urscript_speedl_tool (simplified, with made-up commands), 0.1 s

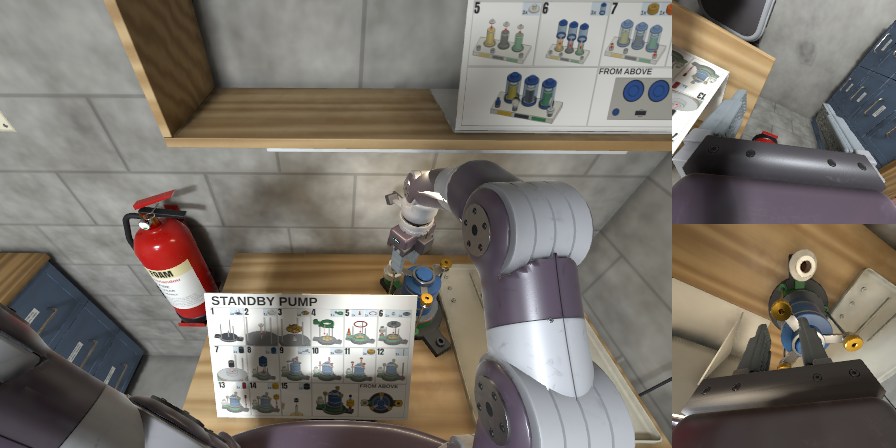R 164 558 450, -1 100 2, 81 0 59, 39. L -383 591 118, 1 100 0, -96 1 -28, 94. Base. Camera 769, 0 69 72, 100 0 0

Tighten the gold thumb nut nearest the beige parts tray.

right: speedl(in_tool([-0.067, -0.002, -0.010, 0.02, 0.03, -1.41]), a=5)
right: rq_move(150)
left: speedl(in_tool([0.000, 0.000, 0.000, 0.00, 0.00, 0.00]), a=5)
left: rq_move(0)
set_base([0.000, 0.000, 0.00])
